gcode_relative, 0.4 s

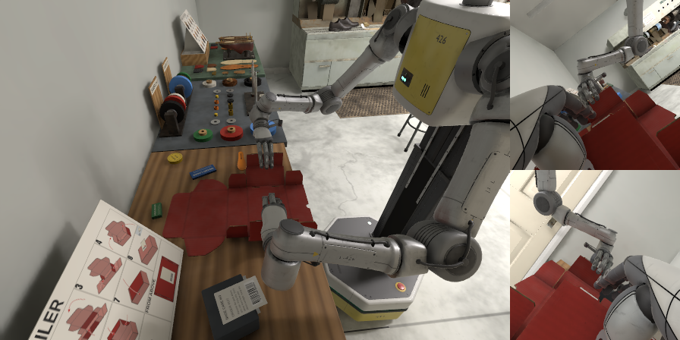R 567 -30 106, 0 57 -82, 0 82 57, 104, tips 8 -12 132, 24 112 135, 7 113 136, -11 113 132. L 567 242 107, 0 -57 -82, 0 82 -57, 104, tips 9 10 133, 25 -113 135, 7 -113 135, -11 -113 131. Base. Camera 636 709 715, -2 -76 -65, -100 5 -2

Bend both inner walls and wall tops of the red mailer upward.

T1 G91 G1 X0.3 Y-20.7 Z-13.8 A0.0 B0.0 C0.0 S99.1
T1 M100 (thumb) 0.3 1.3 0.3
T2 G91 G1 X-0.5 Y20.4 Z-13.8 A0.0 B0.0 C0.0 S100.7
